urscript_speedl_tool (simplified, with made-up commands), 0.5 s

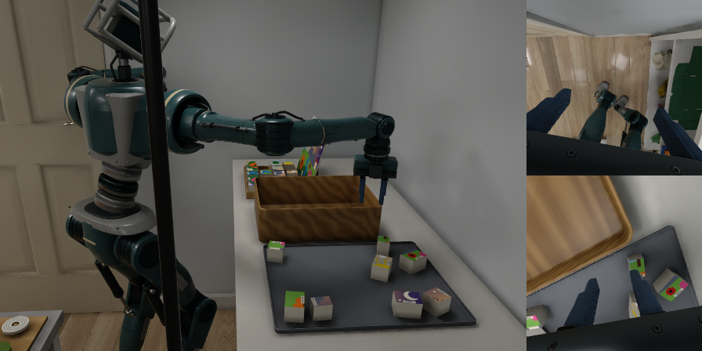R 305 481 1096, 0 100 0, 99 0 -17, 42. L -414 439 1728, 0 100 -1, 98 0 -19, 110. Base. Camera 630, 0 35 94, 100 -1 0

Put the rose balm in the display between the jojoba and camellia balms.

right: speedl(in_tool([-0.058, 0.070, 0.130, 0.00, 0.01, 0.08]), a=5)
right: rq_move(158)
left: speedl(in_tool([0.000, 0.000, 0.000, 0.00, 0.00, 0.00]), a=5)
left: rq_move(0)
set_base([0.000, 0.000, 0.000])
